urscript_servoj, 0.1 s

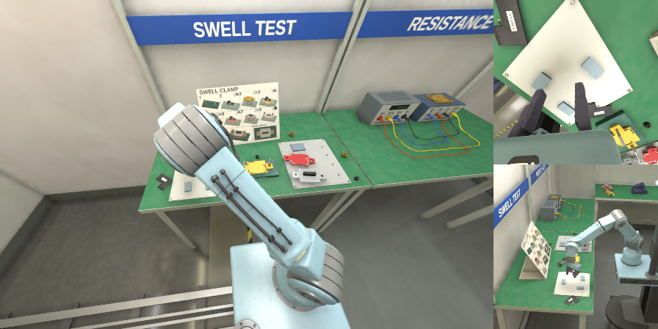R joints -57 42 -34 91 22 54 112, 538 351 97, 13 15 -98, 88 -47 4, 48. Torso joints 458. Base. Head -8 50. Camera 16 174 636, 64 -9 -76, -13 -99 0
servoj([-0.9882, 0.7370, -0.5887, 1.5908, 0.3892, 0.9361, 1.9511])
rq_move(86)
set_torso([0.458])
set_base([0.000, 0.000, 0.0000])
set_head([-0.1338, 0.8678])

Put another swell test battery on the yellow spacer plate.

servoj([-1.0674, 0.8718, -0.6557, 1.3766, 0.2829, 1.1313, 2.1331])
